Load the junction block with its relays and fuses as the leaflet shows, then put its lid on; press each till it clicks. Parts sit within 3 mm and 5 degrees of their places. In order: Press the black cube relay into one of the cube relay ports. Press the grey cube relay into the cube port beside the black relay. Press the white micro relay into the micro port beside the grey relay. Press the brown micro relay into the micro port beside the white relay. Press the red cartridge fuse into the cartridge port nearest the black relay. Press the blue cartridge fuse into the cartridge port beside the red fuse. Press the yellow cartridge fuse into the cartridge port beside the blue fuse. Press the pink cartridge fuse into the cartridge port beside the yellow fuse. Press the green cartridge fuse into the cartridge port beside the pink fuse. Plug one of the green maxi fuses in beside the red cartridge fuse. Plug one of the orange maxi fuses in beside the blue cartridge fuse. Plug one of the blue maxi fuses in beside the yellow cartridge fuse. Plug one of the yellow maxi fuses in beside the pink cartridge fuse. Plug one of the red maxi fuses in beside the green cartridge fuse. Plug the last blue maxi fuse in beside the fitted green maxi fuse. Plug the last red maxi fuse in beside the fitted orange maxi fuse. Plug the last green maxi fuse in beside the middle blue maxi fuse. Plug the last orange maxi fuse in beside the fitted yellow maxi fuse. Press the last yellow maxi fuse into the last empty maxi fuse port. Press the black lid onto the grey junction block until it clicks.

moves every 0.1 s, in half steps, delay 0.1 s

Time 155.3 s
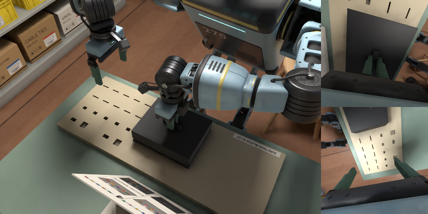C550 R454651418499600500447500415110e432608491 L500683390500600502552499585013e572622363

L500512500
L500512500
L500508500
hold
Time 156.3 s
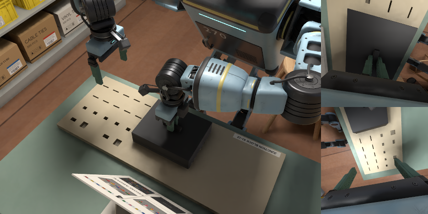C550 R454651419499600500447500415110e432608491 L499685390499600501552500585013e572623362

R496502497500500500500
hold
hold
L502518499
L502504499502500499517
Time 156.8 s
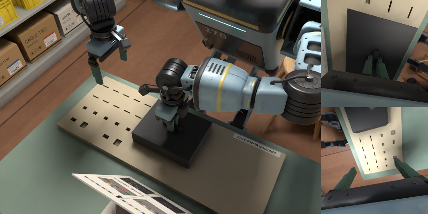C550 R454652419499600500447499415110e431608491 L499685390499600501552500585013e572623362

L502502499
hold
hold
L500496500500500500515e496492502
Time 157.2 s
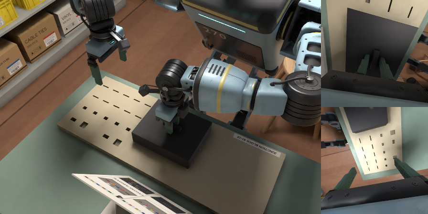C550 R454651419499600500447499415110e431608491 L500685390499600501552499585030e572624362

L500476500e497482504
L501452502500500500522e499474503
L505424513e507458505
L516414526502500499529e505450509
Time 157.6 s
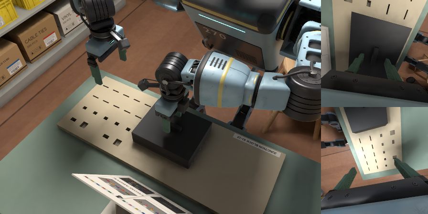C550 R454651418499600500447499415110e432608491 L500675391499600501552499585066e573618363

L524412541
L531422554500500500529
L534440555
L530456548
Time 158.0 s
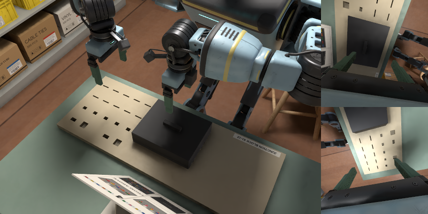C550 R454652419499600500447499415110e432608491 L507658401499600501552499585110e575608365

L517478527
L505494509
hold
hold
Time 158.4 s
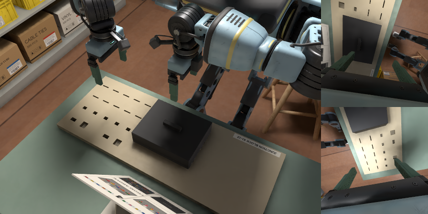C550 R454652419499600500447500415110e432608491 L509655405499600501552499585110e576606365

hold
hold
L500500500
hold
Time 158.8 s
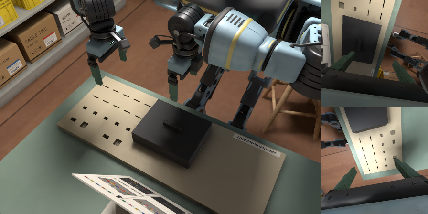C550 R454652419499600500447499415110e432608491 L509655405500600502552499585110e576606365

hold
hold
hold
hold
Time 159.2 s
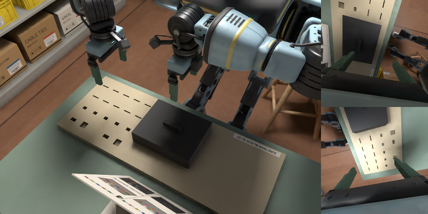C550 R454652419499600500447499415110e432608491 L509655405500600502552499585110e576606365

done
